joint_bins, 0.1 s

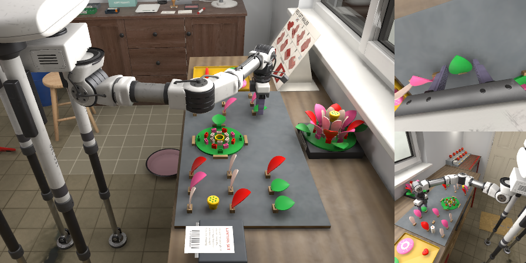R joints 17 90 -87 73 89 -92 57, 825 208 44, 0 -1 -100, 0 -100 1, 59. Torso joints 533. Base. Camera 628 -945 733, -4 82 -57, 100 3 -3

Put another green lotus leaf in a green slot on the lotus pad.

128 128 128 128 128 128 128 89 128 128 128 128
